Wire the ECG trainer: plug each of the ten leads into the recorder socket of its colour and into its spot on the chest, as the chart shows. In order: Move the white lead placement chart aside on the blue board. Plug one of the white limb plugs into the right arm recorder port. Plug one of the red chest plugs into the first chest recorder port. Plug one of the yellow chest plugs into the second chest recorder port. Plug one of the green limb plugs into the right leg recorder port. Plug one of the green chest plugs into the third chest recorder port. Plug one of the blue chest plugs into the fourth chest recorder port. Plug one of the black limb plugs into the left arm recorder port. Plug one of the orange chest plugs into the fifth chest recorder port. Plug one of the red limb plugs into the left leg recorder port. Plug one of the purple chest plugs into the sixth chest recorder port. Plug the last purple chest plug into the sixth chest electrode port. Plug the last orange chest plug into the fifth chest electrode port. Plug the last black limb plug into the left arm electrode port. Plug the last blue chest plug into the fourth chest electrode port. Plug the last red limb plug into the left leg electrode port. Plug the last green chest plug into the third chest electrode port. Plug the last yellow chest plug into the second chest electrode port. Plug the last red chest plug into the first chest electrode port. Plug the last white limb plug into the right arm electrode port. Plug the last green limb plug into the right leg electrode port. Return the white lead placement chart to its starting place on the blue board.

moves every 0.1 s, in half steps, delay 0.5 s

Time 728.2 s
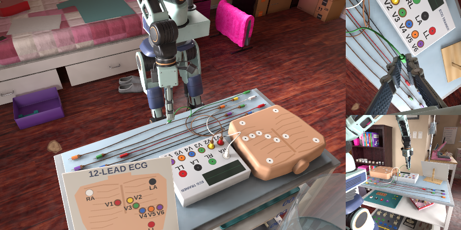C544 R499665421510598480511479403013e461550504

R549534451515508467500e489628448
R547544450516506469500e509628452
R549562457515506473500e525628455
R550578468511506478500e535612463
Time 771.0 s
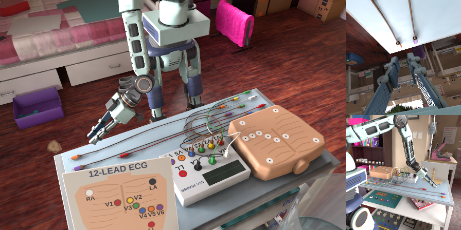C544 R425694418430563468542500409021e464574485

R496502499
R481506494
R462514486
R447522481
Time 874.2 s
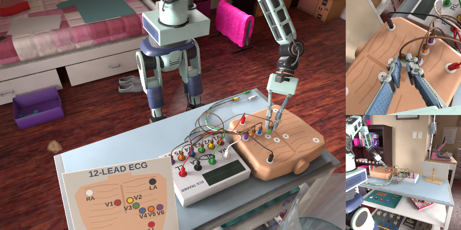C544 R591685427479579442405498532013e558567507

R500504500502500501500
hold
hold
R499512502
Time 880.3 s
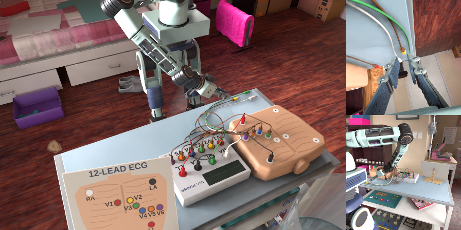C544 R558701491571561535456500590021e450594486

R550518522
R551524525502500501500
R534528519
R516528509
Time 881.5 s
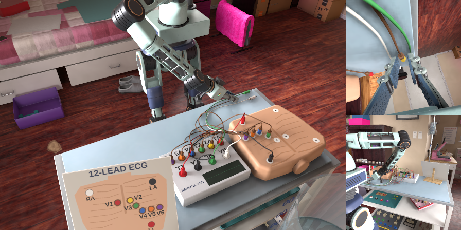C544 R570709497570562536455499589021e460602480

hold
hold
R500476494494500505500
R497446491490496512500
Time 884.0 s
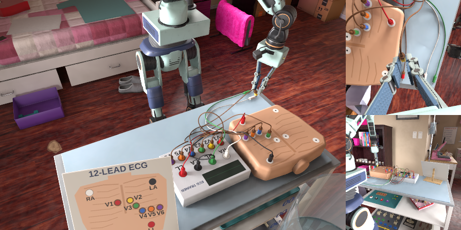C544 R583667459488599495422494563013e531546504

R544524422470486516500
R533544422472486514500
R520564431477488512500
R506570449486492504500
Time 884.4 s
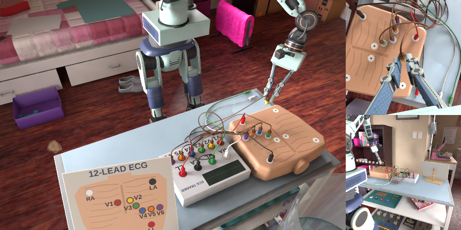C544 R591666445473593473417492556013e545554506

R496560472
R493534489
R495514496500500500500
hold
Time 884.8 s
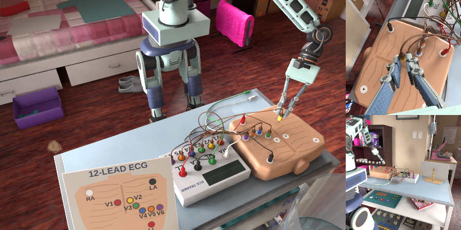C544 R599672428466581453414493550013e559570505

hold
hold
hold
hold
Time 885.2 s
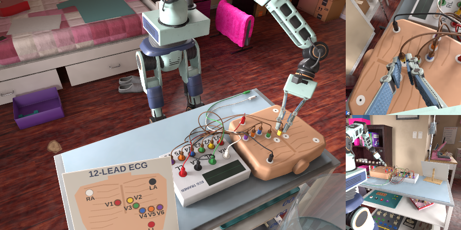C544 R599682423466579448412494548013e563580504

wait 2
R501510503502500501500
R503516503
R502518501
R500512500
R500510500
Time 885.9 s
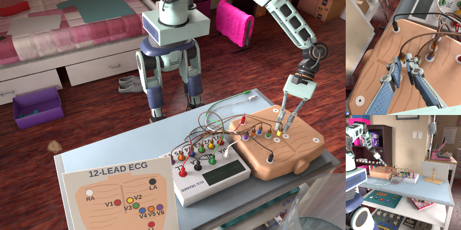C544 R599682423466579448412494548013e563581504

R500510500
R501512498
R500510500
R500506500
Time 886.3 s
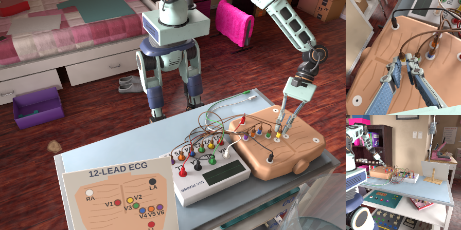C544 R599685423466579449413493548013e563583503

R500504500
R500504500
hold
R500506500
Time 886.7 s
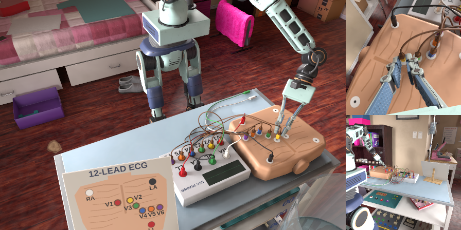C544 R599687423466579449413493548013e564585503

R500514500
R500522500
R501524503
R501530503
R501532503
R501532503
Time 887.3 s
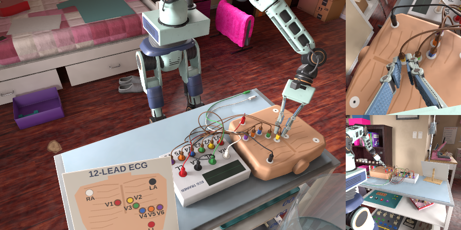C544 R599688423466579449413493548013e564585503

hold
R501530503
R499522502
R499512502
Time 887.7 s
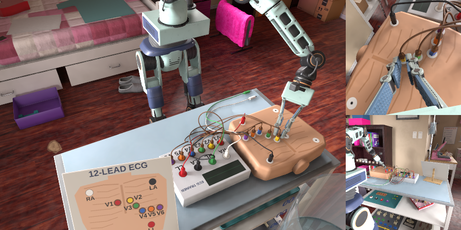C544 R599690423465578448413494548013e565587503

R500504500
R500498500
R500496500
R500496500502500501500
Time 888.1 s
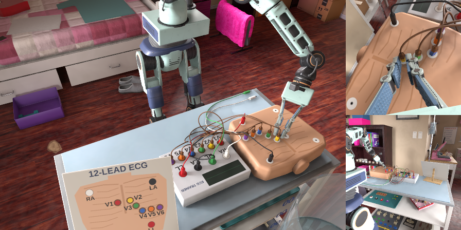C544 R599690423465577447413494548013e565588504

hold
hold
R499498502500500500510
R499498502500500500508
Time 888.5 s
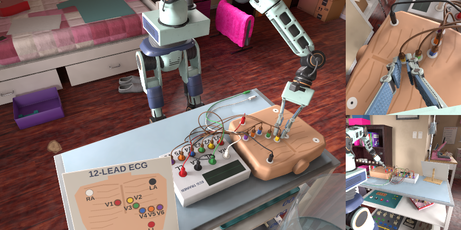C544 R599690423466579449413493548013e564587503

hold
R500500500
hold
hold
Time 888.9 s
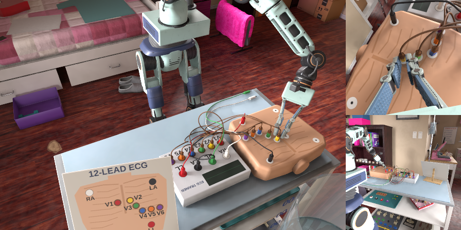C544 R599690423466579450413493548013e564587503

hold
R504476508e494484498
R510448516
R513422525505504497500
R513418533509508497500
R507434538516514495500
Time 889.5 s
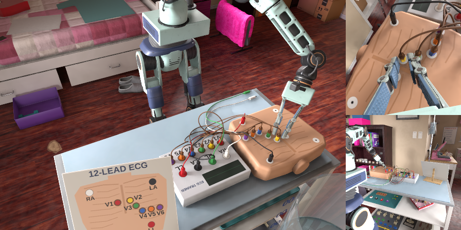C544 R599689423466579450413493548021e564586503

R499462537525520493500
R492486533528522490500
R490496531528524490500
R490500531528524490500
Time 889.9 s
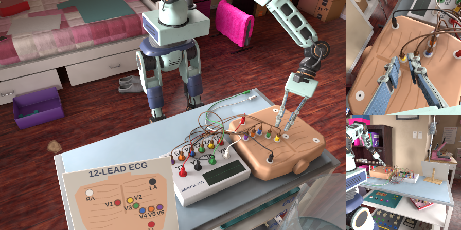C544 R601680426466580451413493549021e562579504

R491502529528522490500
R489504528528522490500
R490504531529522488500
R490506531528522486500
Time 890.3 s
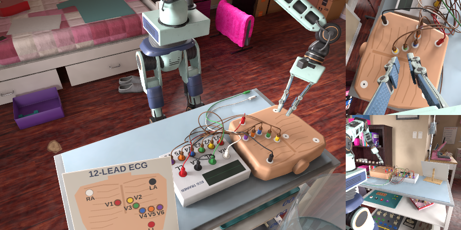C544 R602670434466588468419489558021e559574503

R490506532524522484500
R488508532522522482500
R490510532521522479500
R490512531518522476500
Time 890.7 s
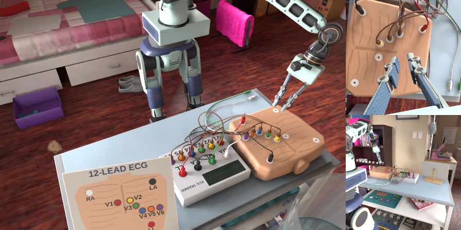C544 R600670441469595493429482568021e555578497

R490514532517522474500e426468475
R488514532515522473500
R488516532511522472500
R488518532509522471500
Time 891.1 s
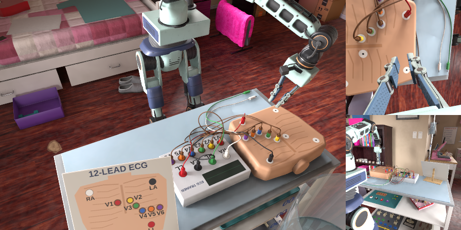C544 R598671448481597515438476575021e547577492

R488518532508520469500
R489520528504520468500
R489522528501520469500
R487522527501518469500
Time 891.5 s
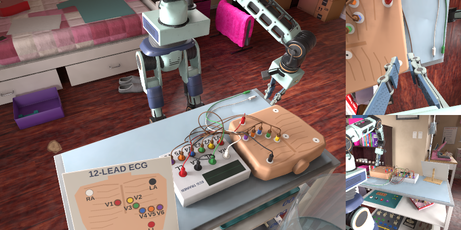C544 R595674454503596529447477581021e533570487

R488520525501518469500
R487522527501520469500
R487524527501520469500
R489528528500520468500
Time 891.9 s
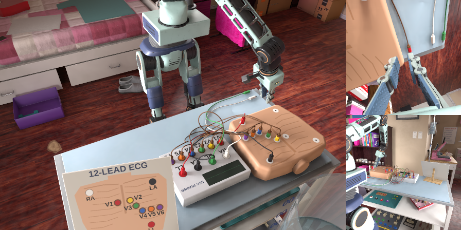C544 R593678461529591531456484588021e516564484

R491534529500520468500
R497550529501518471500
R502568526500514475500
R509568519501508484500
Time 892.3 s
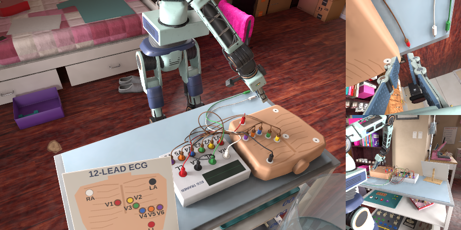C544 R590682467553581525467492594021e497566482

R511554512500504494500
R506532506
hold
R498502499
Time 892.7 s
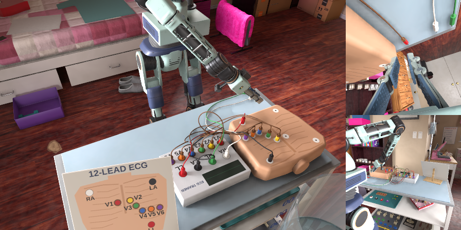C544 R588690473572567516480499598021e475584478

hold
R504500499
R520504502500494500500
R538512506500486500500
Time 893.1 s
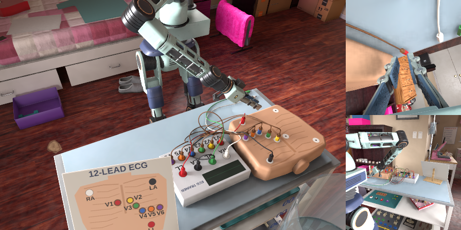C544 R590702476578561512484500599021e469602476

R550522507502482501500
R553528506502482501500
R538530506500488500500
R518528504
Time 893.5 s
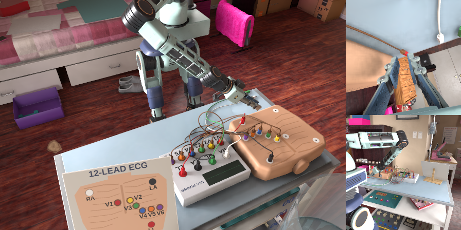C544 R590702476578562512484500599021e469602476

R506518502
hold
Re497506501
R502504501500500500479
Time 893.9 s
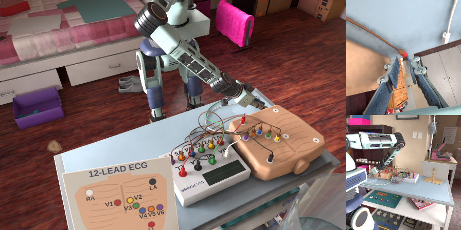C544 R600706478576561522473499596021e482605473

hold
hold
hold
hold
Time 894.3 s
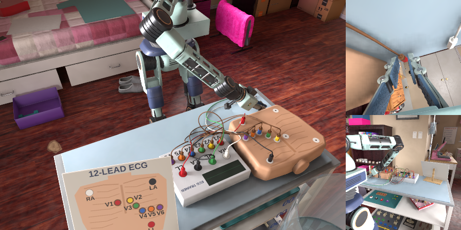C544 R602710478575561524471499596021e484608472

hold
hold
hold
R497476497494498506500
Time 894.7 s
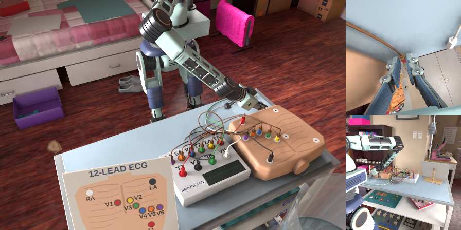C544 R602710478575561524470499596014e484609472

R493444496488494511500
R492416493484488518500
R491408489483484522500
R495416482481484526500
R498432479479482527500e582374547
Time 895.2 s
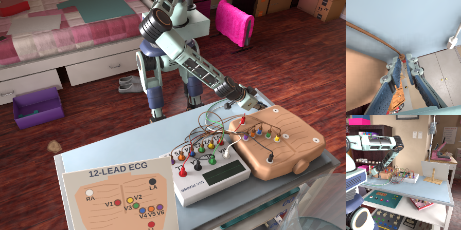C544 R602709478575562524470499596013e484609472

R502444473478482529500e585400550
R501454469480482529500e584420552
R503462470480482529500e582440551
R506466468480482529500e577456548
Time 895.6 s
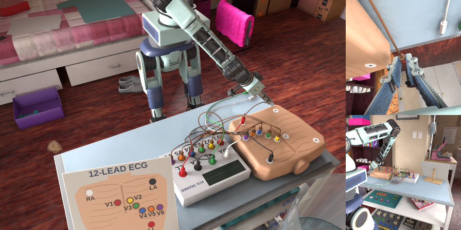C544 R601692476564574521462507592013e492583475

R504470468480482529500e574468544
R505470466478480529500
R506470466479480527500
R506472466479482527500
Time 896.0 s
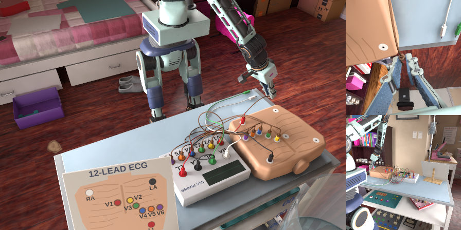C544 R601681470544588516447511584013e510560486

R507474464479484527500
R507476464477484526500
R508480463475482526500
R508482463475482526500
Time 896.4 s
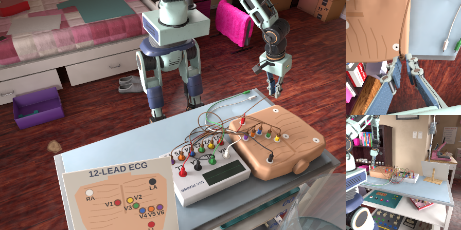C544 R602674463523597507433510574013e525553495

R510486461473482525500
R511490459472482523500
R514498456471482520500
R514502454471482518500
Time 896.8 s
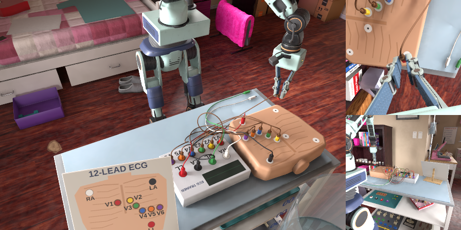C544 R603668455504600493423507563013e537552502

R515512452470482516500
R514520450468482515500
R511542447470482514500
R509562446474484511500e540558498
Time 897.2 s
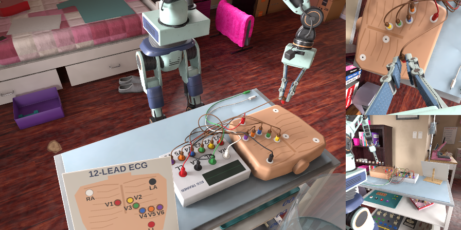C544 R605666446489596473414504551013e548555507

R501568456484490505500e528556490
R496558472493496502500
R495532488
R499512497
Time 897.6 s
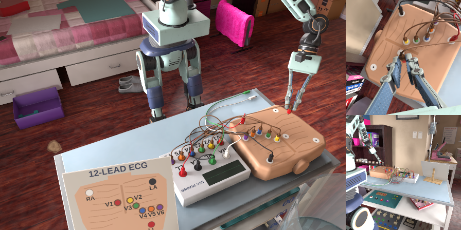C544 R608669436482585451408503538013e558561512

hold
hold
R497510501502500501500
R495516503504500501500
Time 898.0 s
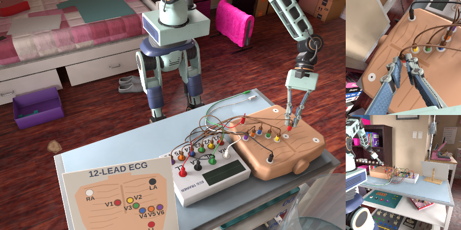C544 R608681427482579441405502532013e565572511

R497518503
R500514500
R500512500
R500510500
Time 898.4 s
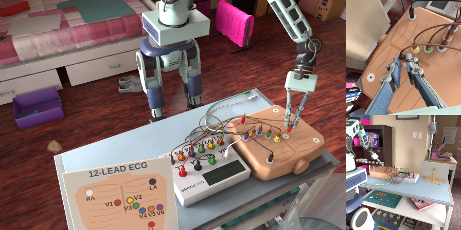C544 R608682427482579441405503532013e565573511

R500510500
R500512500
hold
hold
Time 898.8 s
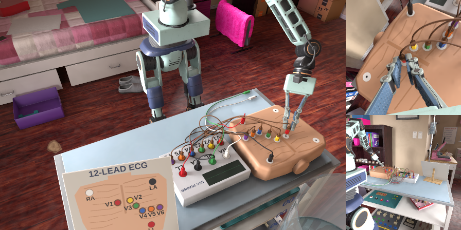C544 R608686428482580443405501532013e565575510

R499516502
R499524502
R499532502
R499534504
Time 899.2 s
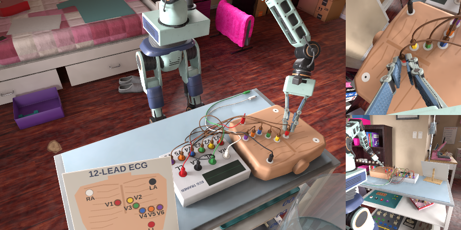C544 R608687428482579442405502532013e566577510

R499538504
R499540504
R499532504
hold
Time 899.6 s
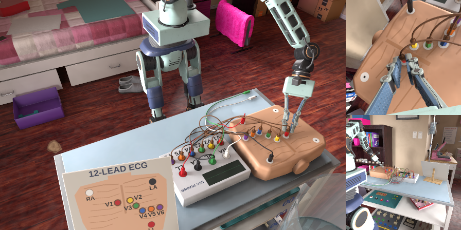C544 R608688428482579441405502532013e566578510

R499522504
R497512501
R497504501506500500500
R497498501
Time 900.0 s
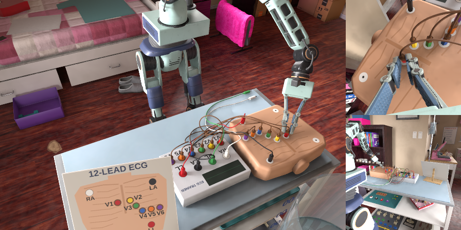C544 R608690428481578440405502532013e568579511

hold
hold
R497498501500500500510
R497498501500500500508
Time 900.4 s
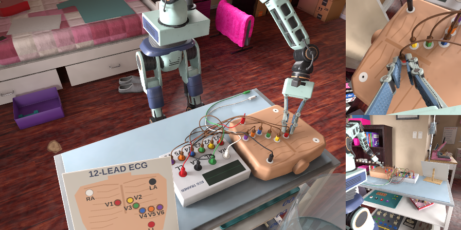C544 R608690428482579441405502532013e567579510

hold
hold
hold
hold
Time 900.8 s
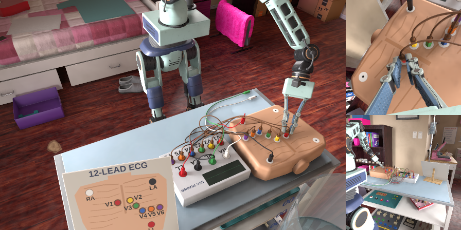C544 R608690428482580442405502532013e567578510

hold
R504474508
R505446516
R505422531505504497500
R501416542512506495500
R491434548520510490500e454436494
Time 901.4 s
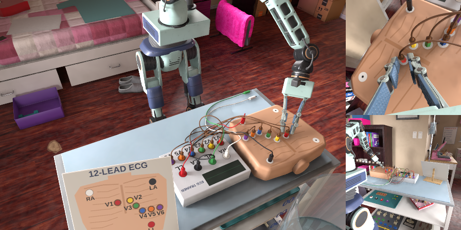C544 R608689428482580442405502532021e566578510

R483462547528514486500
R480486544530516484500
R480496544532518485500
R478502543532516485500
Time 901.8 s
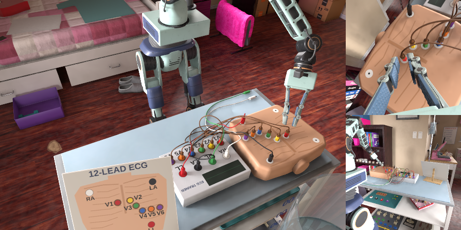C544 R609679431482580443406502533021e564570512

R477502539531516482500
R477504539531516482500
R478504541531516482500
R476508543531516482500
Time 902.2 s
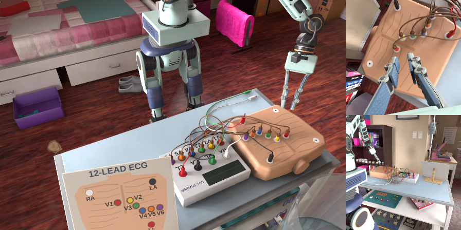C544 R606669441486590460409505542021e554558510

R476510543529516480500
R474512542530516478500
R474512542528516477500
R473516544526514479500e429500467
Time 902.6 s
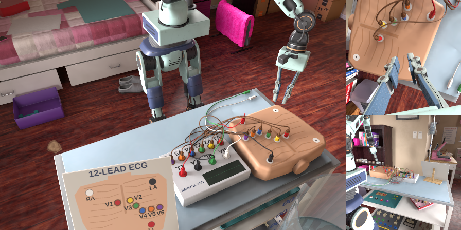C544 R601669450494598482415505553021e544554505

R473520546526514477500e425506466
R471522545527516475500e422512467
R471524545524516476500e418518468
R470526547523516474500e412526466
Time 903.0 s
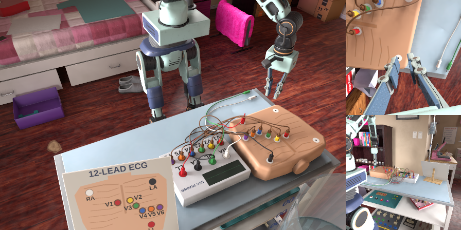C544 R596671460508600504423504564021e532551499

R470528547523516474500e406536464
R468528547521516473500
R468530547521514473500
R468532547521514473500
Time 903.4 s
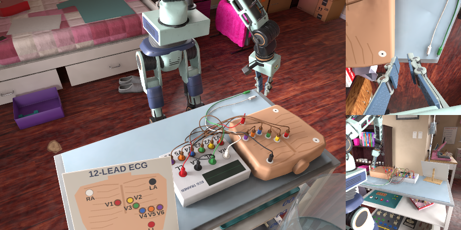C544 R591675470526594520432503573021e516552493

R472538548521516473500
R481556546519516474500
R491574543515512478500
R501574530511506487500
